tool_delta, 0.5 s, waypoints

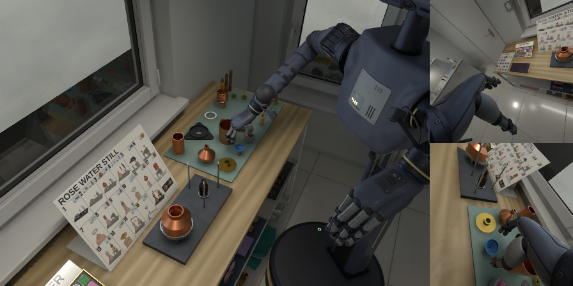R 122 989 1132, 0 100 0, -93 0 -37, 59, tips 15 10 124, 23 83 126, 7 84 125, -10 40 66, -21 39 59. L 281 556 410, 0 100 0, 94 0 33, 96, tips 15 12 123, 21 -106 124, 4 -106 125, -13 -107 122, -28 -104 102. Base. Camera 1077, 1 66 75, 100 -2 0

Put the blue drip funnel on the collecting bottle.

R499501540500500500501t500499500i500500500r500500500l500500500 L500500500 B500500500
